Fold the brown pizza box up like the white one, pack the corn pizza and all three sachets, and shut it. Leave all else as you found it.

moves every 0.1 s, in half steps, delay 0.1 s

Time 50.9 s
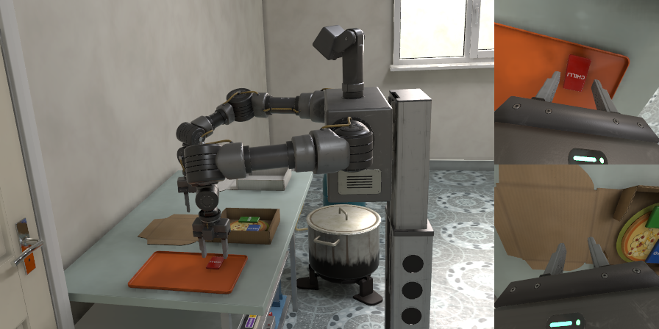C518 R440685707500600500600500507042e489593737 L463696633502599510598501478060e468599571

hold
R500500500
hold
L498498501
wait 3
L500518500500502500500
L500534500
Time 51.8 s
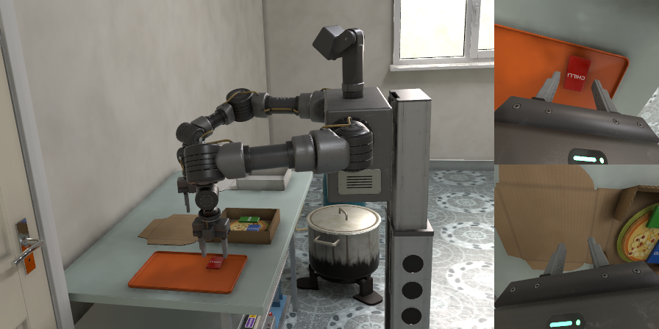C518 R440685707500600500600500507042e489593736 L463696633502599510598501478060e468599572

L500534500
L500520500500500500479
L500508500
hold
hold
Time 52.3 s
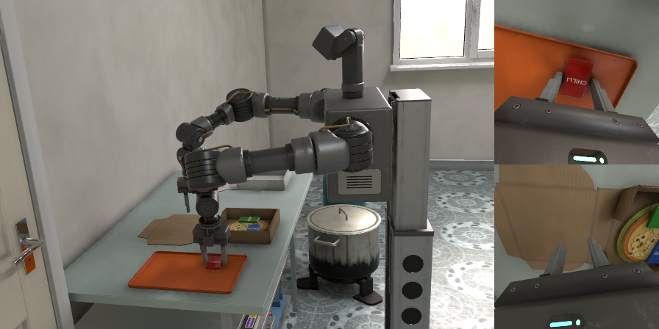C518 R440685707500600500600500507042e489593736 L463702633502599510597500477047e468603573

L500498500
L501482502
L504458505
L513430521500494500500
L524416543500486500500e498442528
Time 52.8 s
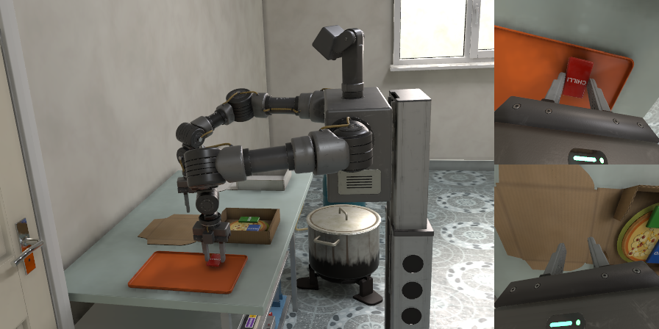C518 R440685707500600500600500507042e489593736 L463698633502599510597500477042e468601572

L541432575500478500500
L556462602500474500500
L563492609499476498500
L555504600500480500500
L543510577500488500500
